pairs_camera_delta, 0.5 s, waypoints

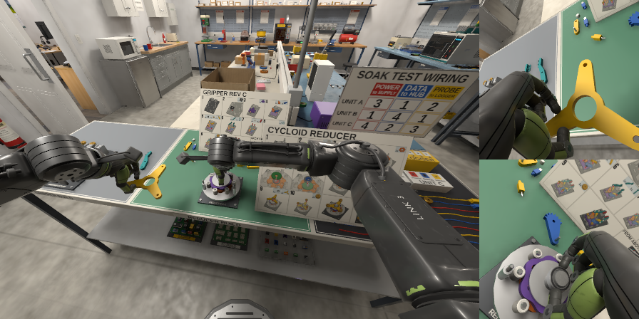R -68 63 591, 0 75 66, -10 -66 75, 18, tips 17 22 107, 18 66 108, 6 45 65, -10 42 57, -22 42 52. L -314 71 484, 0 74 67, 21 66 -73, 12, tips 17 -26 110, 18 -61 110, 6 -45 63, -10 -43 56, -22 -42 51. Base. Head 0 41. Camera 1395, 0 -75 -66

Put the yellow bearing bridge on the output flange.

R: position x=+0 y=+5 z=+4 grip=-15 thumb thumb_x=+0 thumb_y=+1 thumb_z=-1 index index_x=+1 index_y=-5 index_z=-2 middle middle_x=+0 middle_y=+0 middle_z=+0 ring ring_x=+0 ring_y=+0 ring_z=+0 little little_x=+0 little_y=+0 little_z=+0 | L: position x=+0 y=+0 z=+0 rotation rx=+0.0 ry=+0.0 rz=-0.1 grip=-12 thumb thumb_x=+0 thumb_y=-16 thumb_z=-10 index index_x=+5 index_y=+21 index_z=-15 middle middle_x=+0 middle_y=+0 middle_z=+0 ring ring_x=+0 ring_y=+0 ring_z=+0 little little_x=+0 little_y=+0 little_z=+0 | base forward=+0 left=+0 turn_left=+0.0 | head pan=+0.1 tilt=-0.1
